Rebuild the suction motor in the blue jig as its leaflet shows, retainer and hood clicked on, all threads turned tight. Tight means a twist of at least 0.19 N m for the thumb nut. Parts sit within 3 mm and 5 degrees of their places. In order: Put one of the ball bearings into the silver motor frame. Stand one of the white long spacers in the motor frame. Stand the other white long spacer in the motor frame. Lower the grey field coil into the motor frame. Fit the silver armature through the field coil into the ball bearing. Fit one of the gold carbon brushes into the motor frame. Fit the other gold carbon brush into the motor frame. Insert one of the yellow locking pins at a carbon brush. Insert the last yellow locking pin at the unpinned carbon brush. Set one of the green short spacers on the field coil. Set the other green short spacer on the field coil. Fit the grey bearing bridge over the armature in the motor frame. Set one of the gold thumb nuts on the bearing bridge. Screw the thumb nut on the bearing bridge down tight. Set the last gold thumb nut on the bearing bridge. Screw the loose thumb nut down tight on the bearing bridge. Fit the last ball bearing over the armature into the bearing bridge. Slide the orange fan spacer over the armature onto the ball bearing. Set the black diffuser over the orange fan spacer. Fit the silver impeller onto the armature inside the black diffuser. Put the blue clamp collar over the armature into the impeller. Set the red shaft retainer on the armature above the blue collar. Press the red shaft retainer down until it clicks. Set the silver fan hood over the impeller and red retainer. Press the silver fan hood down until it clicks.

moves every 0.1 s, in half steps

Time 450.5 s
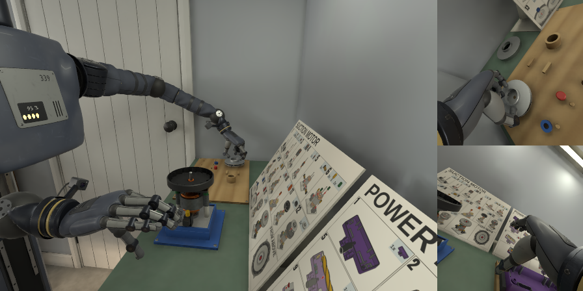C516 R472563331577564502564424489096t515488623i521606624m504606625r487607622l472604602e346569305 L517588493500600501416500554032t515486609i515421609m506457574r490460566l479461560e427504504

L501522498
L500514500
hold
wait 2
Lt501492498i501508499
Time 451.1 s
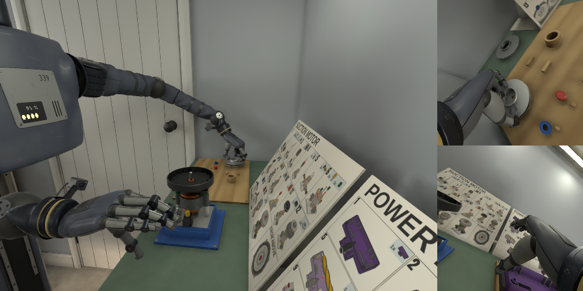C516 R472563331577564502564424489096t515488623i521606624m504606625r487607622l472604602e346569305 L517590493501600501416500554031t515485608i516421609m506457574r490460566l479461560e428505504

Lt502488498i502512499
L499506502500498500500
Lt500500499i500500499
Lt500498499i500502499m500500498r500500499l500500499
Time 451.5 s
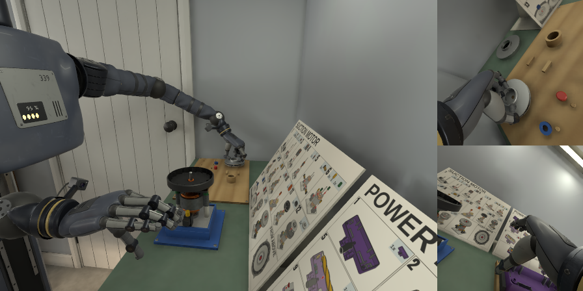C516 R472563331577564502564424489096t515488623i521606624m504606625r487607622l472604602e346569305 L517590493501600501415501553024t516481607i517427608m506457574r490460566l479461560e428505504

Lt500495498i500505498m501500497r500500497l500500497
Lm501500497l501500497
Lt501494499i501506499m500500497r500500497
Lm500500497r500500497l501499497
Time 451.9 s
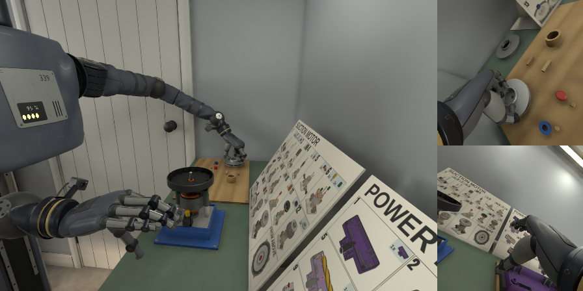C516 R472563331577564502564424489096t515488623i521606624m504606625r487607622l472604602e346569305 L517590493501600501415500553024t516481606i517426607m506457570r490460563l479461557e428505504

Lm500500497
L500500500t500494499m500500497r500500497l500500498
L500492500m500500497r500499497l500500498
L498480499
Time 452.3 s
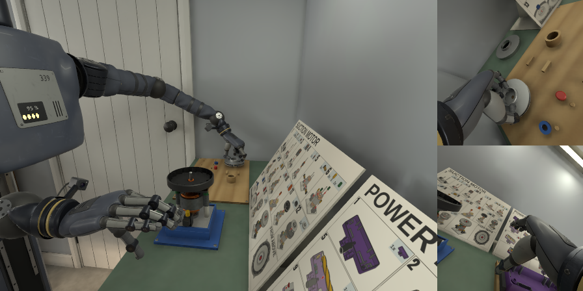C516 R472563331577564502564424489096t515488623i521606624m504606625r487607622l472604602e346569305 L517590493500600501416500553024t516480607i517426607m506456567r490460559l479460554e428505504

L496468489i501506498m500500497r500499497l500499498
L492462471500504500500
L482458442500512500500
L475456419500516500500m500499498r500499499l500499499
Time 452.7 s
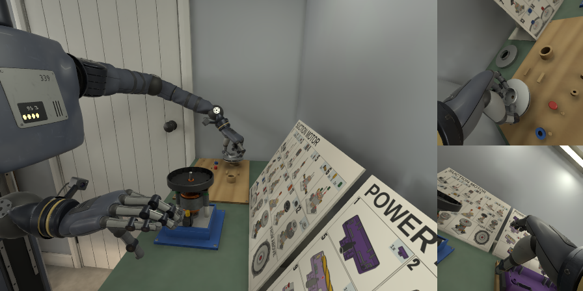C516 R472563331577564502564424489096t515488623i521606624m504606625r487607622l472604602e346569305 L514582485501600501419500558024t516480607i517427607m506456564r490459557l478459552e424502506

L470458405500520500500
L468460398499524502500
L468462398499526502500m500499500r499499499
L468464398499528502500e506488502
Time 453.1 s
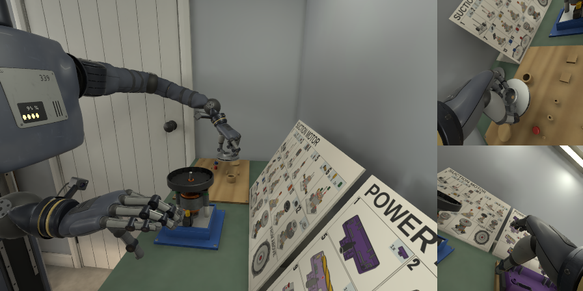C516 R472563331577564502564424489096t515488623i521606624m504606625r487607622l472604602e346569305 L507573464501600501430500571024t516480607i517427607m506455563r490458556l478459551e421500507

L468464398500530500500
L468462398500532500500
L467464397499532502500
L468462398499534502500
